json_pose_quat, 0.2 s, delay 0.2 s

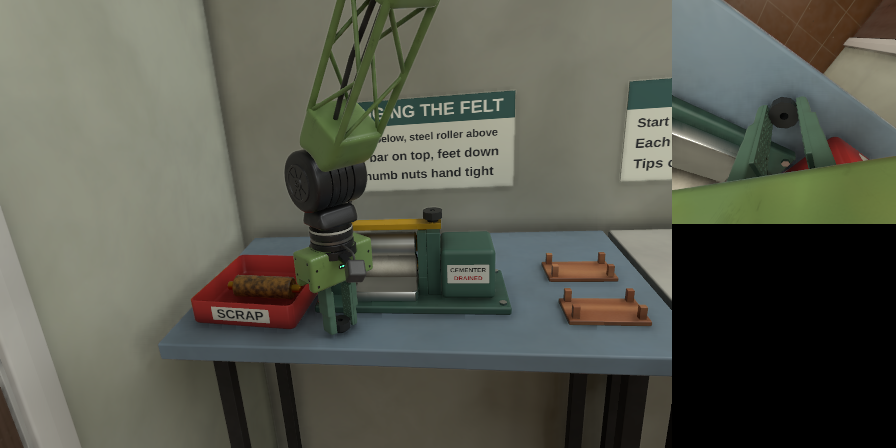R 888 249 5, -1 0 -100, -29 96 1, 29. Base. Camera 246 452 411, 90 -30 -33, -34 -93 -9
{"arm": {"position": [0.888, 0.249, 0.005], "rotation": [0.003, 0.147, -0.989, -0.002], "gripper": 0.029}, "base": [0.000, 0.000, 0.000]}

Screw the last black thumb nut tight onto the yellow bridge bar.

{"arm": {"position": [0.888, 0.249, 0.012], "rotation": [0.003, 0.152, -0.988, -0.002], "gripper": 0.015}}
